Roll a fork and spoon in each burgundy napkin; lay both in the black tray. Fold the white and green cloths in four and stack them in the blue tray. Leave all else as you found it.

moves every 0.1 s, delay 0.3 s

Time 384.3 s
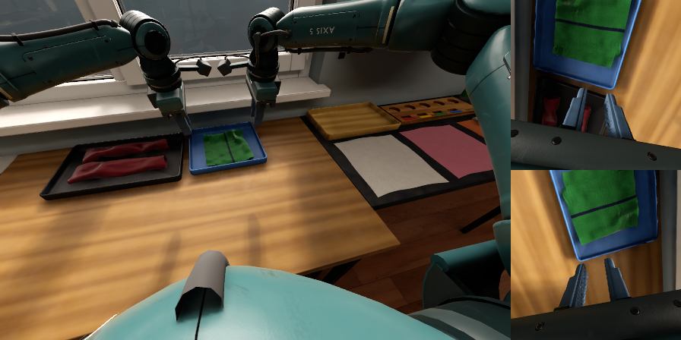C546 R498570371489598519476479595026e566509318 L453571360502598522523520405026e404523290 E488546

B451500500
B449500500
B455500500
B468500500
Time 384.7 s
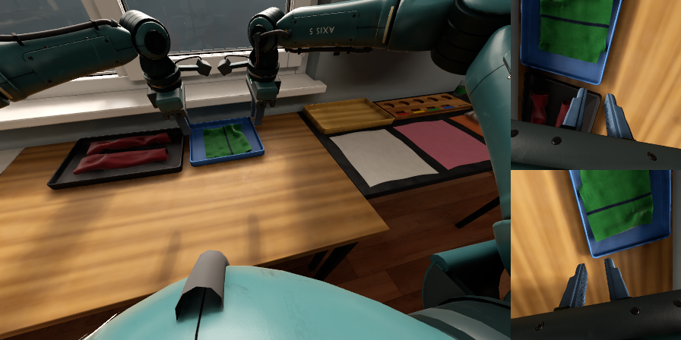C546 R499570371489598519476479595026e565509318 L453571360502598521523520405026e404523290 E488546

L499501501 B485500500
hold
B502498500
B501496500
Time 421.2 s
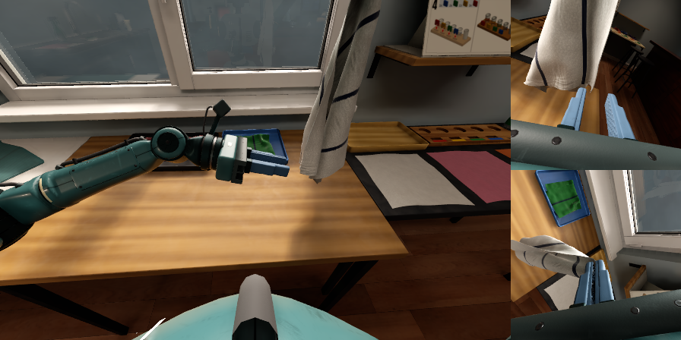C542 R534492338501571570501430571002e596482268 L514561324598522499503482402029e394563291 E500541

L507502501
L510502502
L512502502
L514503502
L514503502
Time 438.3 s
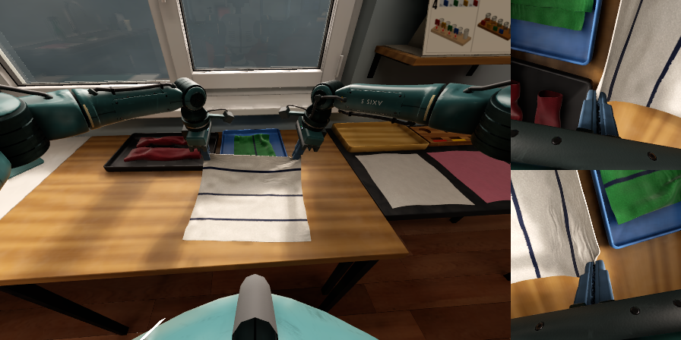C542 R531592374480597516498483599002e586527305 L459593373499599517502517401002e412530306 E500541

R499489488498501498500 L498489489498501500500e493492495
R499490486 L498490487
R499491485499501499500 L498491485
R499493483 L498493483500501500500
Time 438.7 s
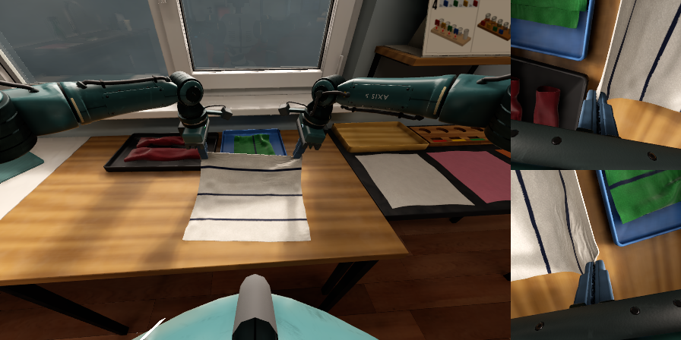C542 R531588370481597515500485599002e587522303 L459589369500599515501515401002e409527304 E500541

R499495482 L498495483
R499496481 L498498482499501500500
R499498481500501500500 L499500482500501500500
R500501482 L499502483502501500500
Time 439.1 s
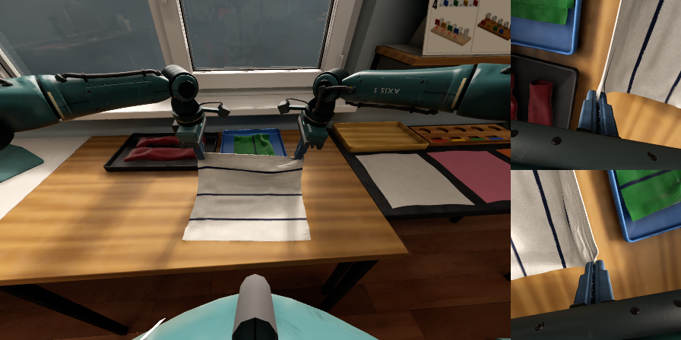C542 R530585363483597514500486599002e591519301 L458585362500599515499515401002e404525301 E500541

R500504483502500500500 L499504484503500500500
R499506483504500500500 L499507484504500500500
R499507483504500499500 L499508484505500500500e488498491
R500508484504500499500 L499508484504500500500
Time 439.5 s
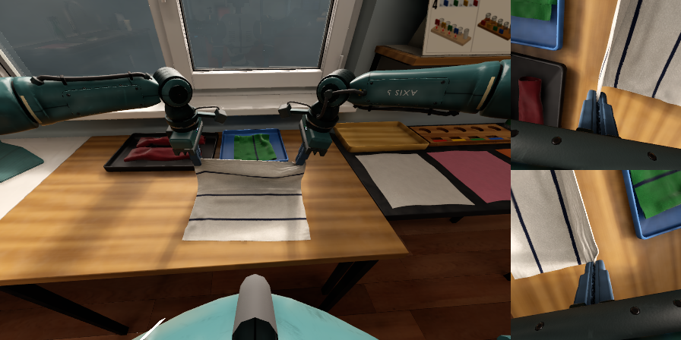C542 R530585353482597516501484599002e596517297 L458585353500599517499517401002e399525298 E500541

R500509484504500500500e507497494 L499508485504500500500
R500509484504500500500e507497494 L499510485504500500500
R499509484505500500500e507497494 L499510484505500500500
R499509484505500500500 L500509484505500500500
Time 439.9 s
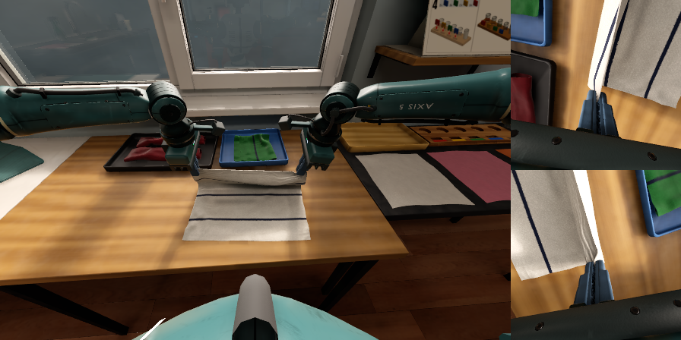C542 R529588347483596522501478598002e599516294 L457588347500597523499523403002e394525294 E500541

R500509485505500500500 L499508485505500500500
R500509485506500500500 L499509485505500500500
R500509485506500500500 L499509485506500500500
R500509485506500500500 L500509485506500500500
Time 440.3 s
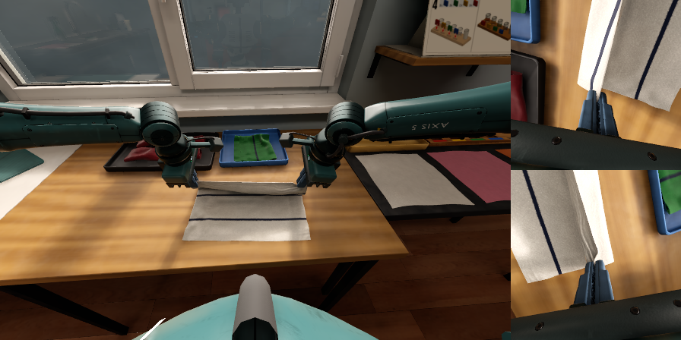C542 R529592340483594529502471596002e602516292 L457593341500595530499530405002e390526291 E500541

R500509485506500499500 L500509485506500500500
R500509484505500499500 L500509485506500500500
R500509484505500500500 L499509486505500500500
R500509485506500500500e501507501 L499509486506500500500
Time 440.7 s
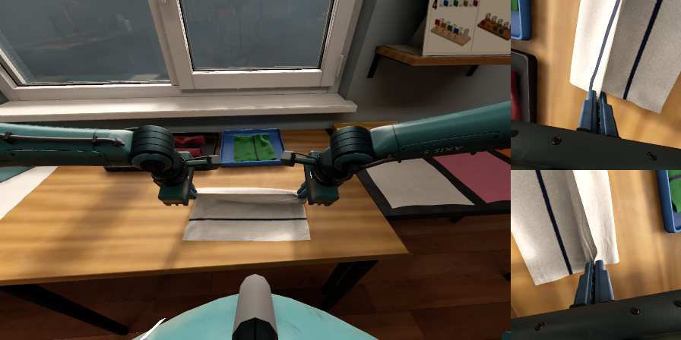C542 R529596333483591538502462593002e604517291 L457597334501592538499538408002e387529289 E500541

R500509486507500500500e500507502 L499509486506500500500
R500509487507500500500e499509503 L499508487506500500500
R500508488506500500500 L500507488506500500500
R500507489505500500500 L500507489505500500500
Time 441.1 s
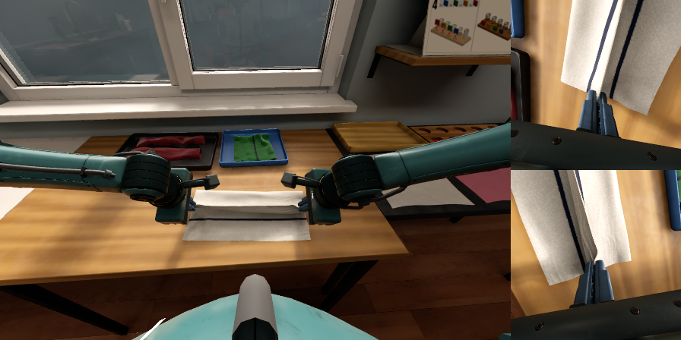C542 R529600327483588545501454589002e605520291 L457601327501588547499547412002e385532288 E500541

R500505490504500500500 L499506491504500500500
R500505492504500500500 L499505492503500500500
R500504493503500500500e501513501 L500503493503500500500
R500503495502500500500e502513500 L500503495503500500500
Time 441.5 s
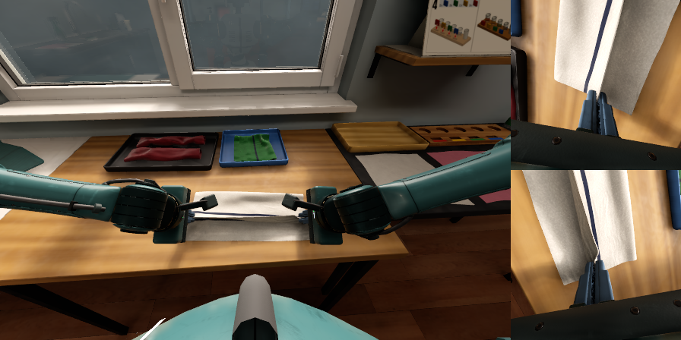C542 R529603321483583553501447585002e605525293 L457604322501584554499554416002e384535287 E500541

R500502496502500500500e501512500 L500503496
Re501507500
hold
hold
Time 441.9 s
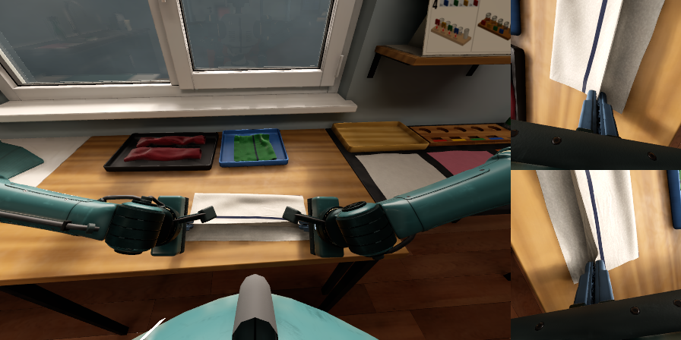C542 R529605319483581556501443582002e606530293 L457605320501582557499557418002e384537287 E500541

R500498503499500499500 L500498503
R501496506498500499500 L500495506498500500500
R501493510497500500500 L500492510496500500500
R501490513496501500500 L500489513496500501500
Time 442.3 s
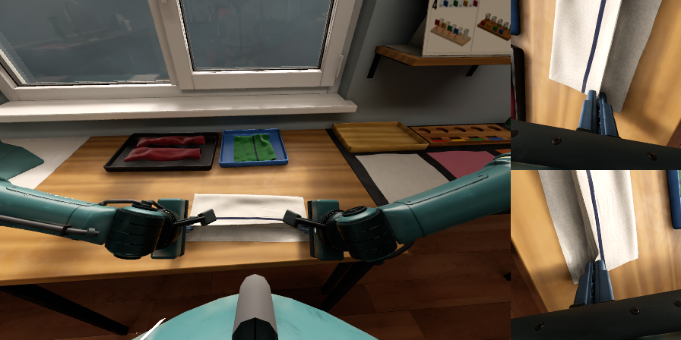C542 R529605318483581556501443582002e606530293 L457606319501582557499557418002e384537287 E500541

R501487515494501500500 L500487515495500501500e502485501
R500485517493500500500 L500486517494500500500e504484501
R501485518493500500500 L500485518493500500500
R501485519493500500500 L500485518493500500500
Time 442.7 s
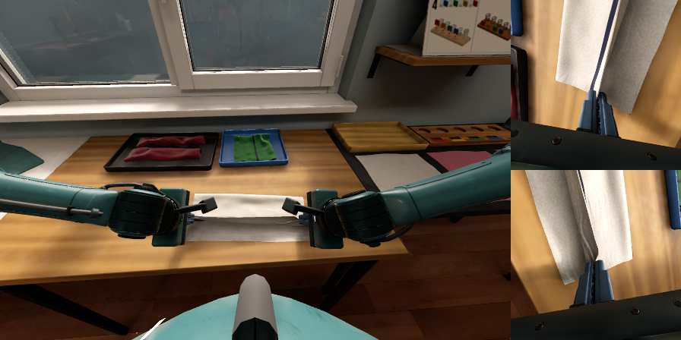C542 R529601323484584552502448585002e607525291 L457602324500585552498552415002e385532287 E500541

R501485519493500500500 L501485518493500500500
R500486518493500500500 L501485518493500500500
R500486518493500500500 L500485518493500500500
R501486518493500499500e492490503 L500486518493500500500
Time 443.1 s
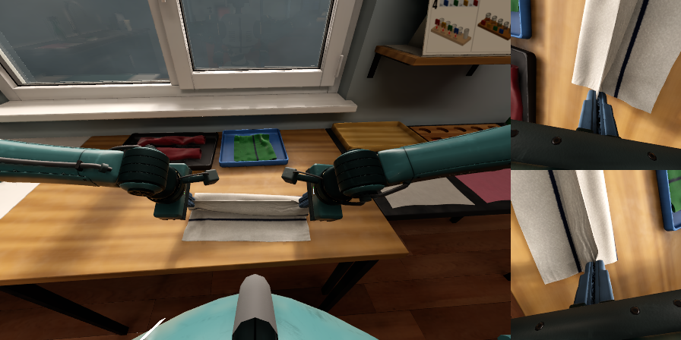C542 R529594331483589542502457590002e606519290 L457595332501590543499543410002e387527288 E500541

R501487519493500499500 L500487519494500501500
R501488520493500500500 L500488520494500501500
R500490521494500500500 L501489521493500500500
R500491521494500500500 L501490521494500500500
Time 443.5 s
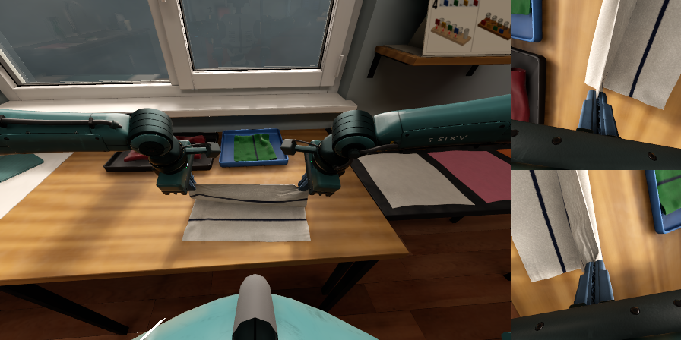C542 R529588339484593532501467595002e603515291 L457588340501594533499533406002e390524291 E500541

R500493520495500500500 L500493519495499500500
R501494517496500500500 L500494517496499500500e512496508
R501496513497500500500 L500495513497500500500
R501497509498500500500 L500496509498500500500
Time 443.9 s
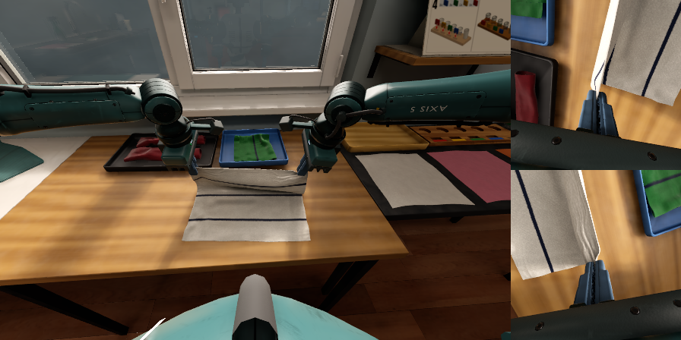C542 R529583348483596523501477597002e599516295 L457584349500597524499524403002e396523295 E500541

R500499504
hold
R500500500
hold
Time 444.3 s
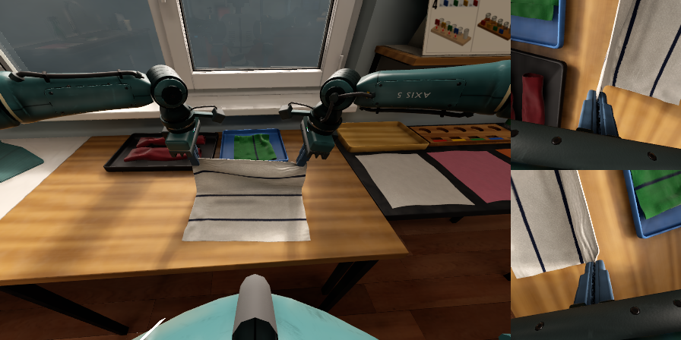C542 R529582354483597519501481598002e596517297 L457582354500598519499519402002e399522297 E500541

hold
hold
R500501498 L500502498
R500504496 L500504496
R501506494501499500500 L499506493501500500500
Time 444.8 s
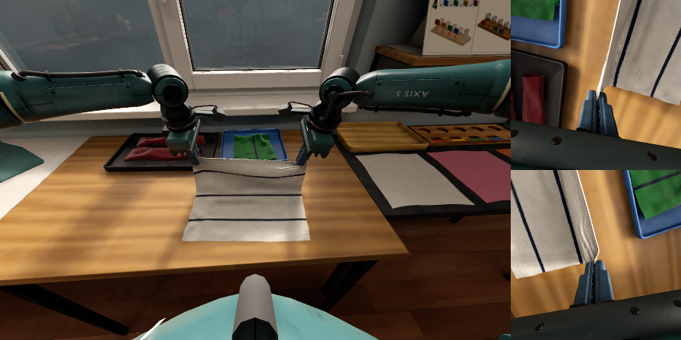C542 R529582354483597519501481598002e596517297 L457582354500598520499520402002e398522297 E500541

R500508492502499500500 L499508491502500500500
R500510489503500500500 L500510489503500500500
R500512487504500500500 L499511487503499500500
R500512486504500500500 L499512485503499500500
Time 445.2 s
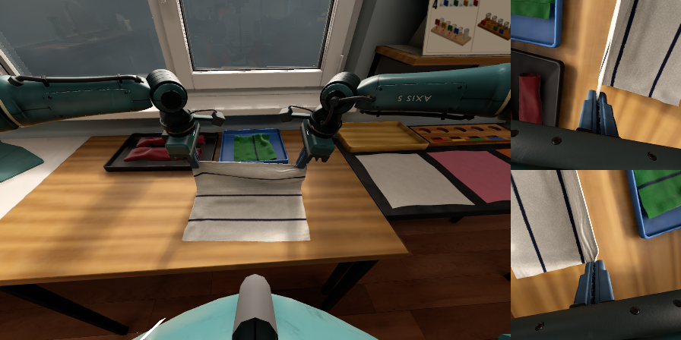C542 R529584351483596521500479598002e598517296 L457585351500598521499521402002e396523296 E500541

R499511485503499500500e505499496 L499512485504500500500
R500511485504499500500e505497495 L499511485504500500500
R500511486505500500500 L500511485505500500500
R500511486506500500500 L500511485506500500500
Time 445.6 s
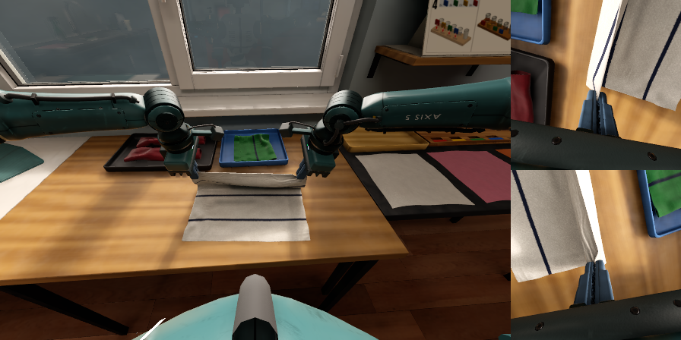C542 R529589345482595526500473596002e601518294 L457590345500596527500527404002e393525293 E500541

R500511486506500500500 L500510485506500500500
R500510485506500500500 L499510484505499500500e494501495
R500510485506500499500 L499510484505499500500
R500510485506500500500 L500510485506500500500
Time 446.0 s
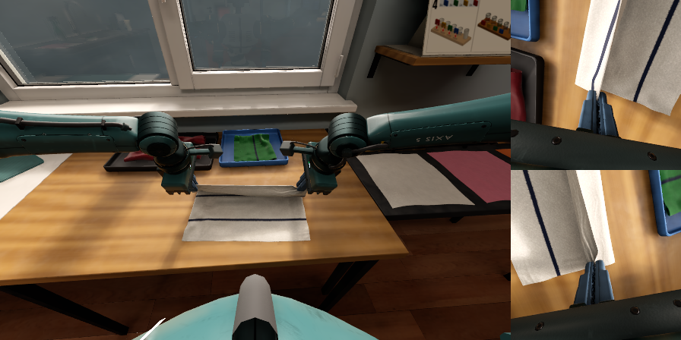C542 R529595338482592536500463593002e603518292 L457595338500593536500536407002e389527291 E500541

R500510485506500500500 L499510485506500500500
R500510486506500500500 L499510485507500500500
R499509486506499500500 L499510485507500501500
R500509486507499500500 L499509486507500501500
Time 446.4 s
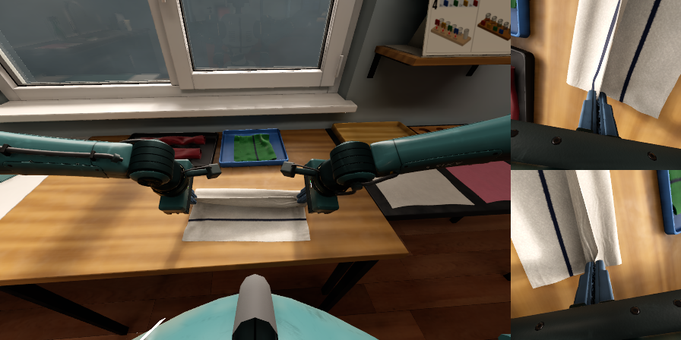C542 R529599332482588543500456590002e605521291 L457599332500590543501543410002e387529289 E500541

R500509486507500500500 L500509486506499500500
R500508487505501500500 L500508487505499500500
R500506490504500500500e499507502 L500507489505500500500
R500504493504500500500e499504502 L500505492504500500500
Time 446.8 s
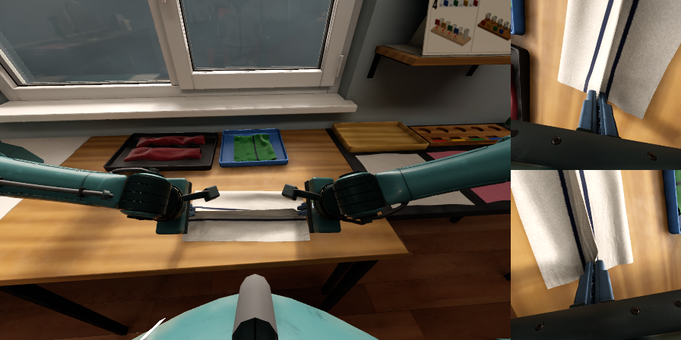C542 R529603326482584552499447585002e607526292 L457603325499585552501552415002e386533289 E500541

R500503495 L500503495502500500500
R500501497501500500500 L500501498
hold
hold
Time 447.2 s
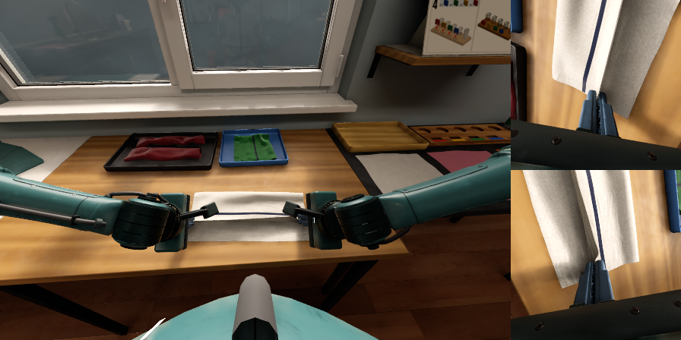C542 R529605322482581556500443582002e606528292 L457605322499582557501557418002e386536289 E500541

hold
R500501498 L500500498
R500501497 L500501496
L499501497501500500500
R500500499
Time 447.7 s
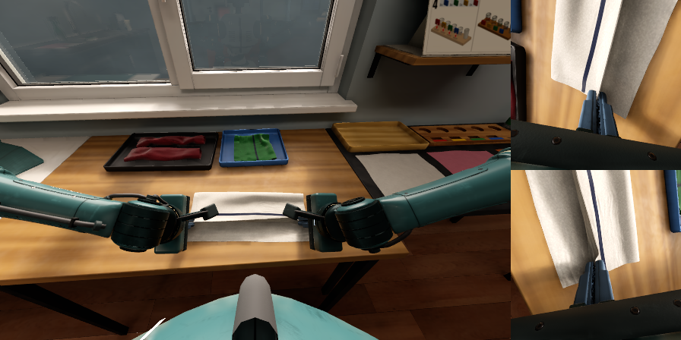C542 R529605322482581556499443582002e606529292 L457605321499582557501557418002e386536289 E500541

hold
hold
R501500500500500500522 L500500500500500500522
hold
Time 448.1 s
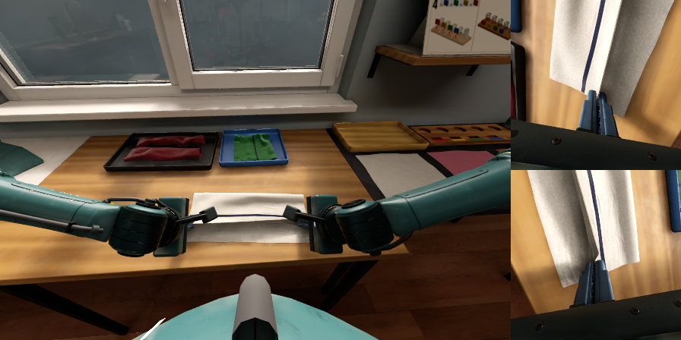C542 R529605321482581556499443582002e606529292 L456606320499582558501558418002e386536289 E500541

R500500500
hold
hold
hold
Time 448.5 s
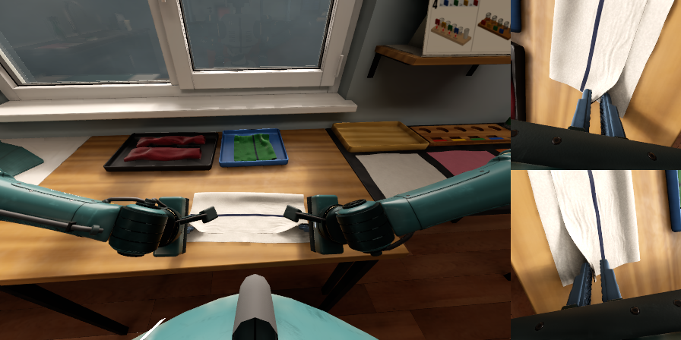C542 R529605321482581556499443582022e607529292 L456606320499582558501558418023e386536289 E500541

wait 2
R500498498499500499500 L500498499498500500500
R500497497497500499500 L500496497497500500500
R500495495496501499500 L500495495496500500500
R500493494495501499500 L501494493495500500500
R500492492494500499500 L500492492494500500500
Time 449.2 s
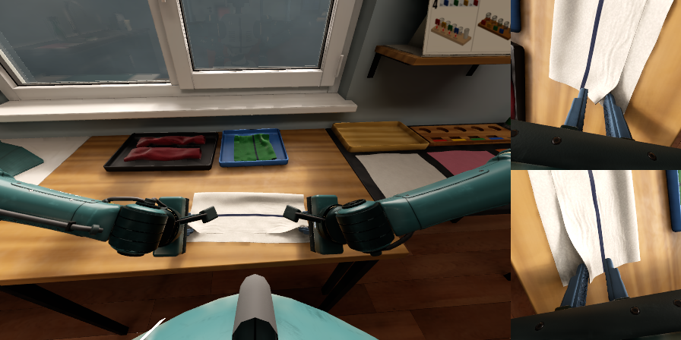C542 R529605320483582555499444583024e606528292 L456605320499583556501556417024e385535288 E500541

R501491491492500499500 L500491491493500500500e500487498
R500490491491500498500 L501490490492500500500
R500490494492499498500 L501490490491499499500
R499491500493495497500 L502492493493494498500
